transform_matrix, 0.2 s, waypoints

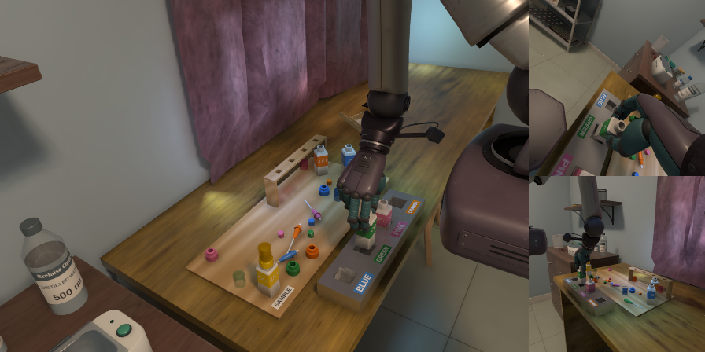R 304 18 111, 0 0 -100, 0 100 0, 27, tips 15 25 124, 23 67 125, 7 67 125, -10 42 56, -22 42 51. Base. Camera 61 619 635, 53 -65 -54, -81 -58 -9
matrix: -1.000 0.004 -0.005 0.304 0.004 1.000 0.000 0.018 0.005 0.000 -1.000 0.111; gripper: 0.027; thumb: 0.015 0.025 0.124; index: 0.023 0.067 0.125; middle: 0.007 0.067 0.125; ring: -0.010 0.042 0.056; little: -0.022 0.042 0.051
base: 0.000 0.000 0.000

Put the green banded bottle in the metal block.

matrix: -1.000 0.003 -0.009 0.305 0.003 1.000 0.002 0.018 0.009 0.002 -1.000 0.104; gripper: 0.013; thumb: 0.016 0.038 0.120; index: 0.023 0.061 0.123; middle: 0.006 0.061 0.123; little: -0.021 0.042 0.051
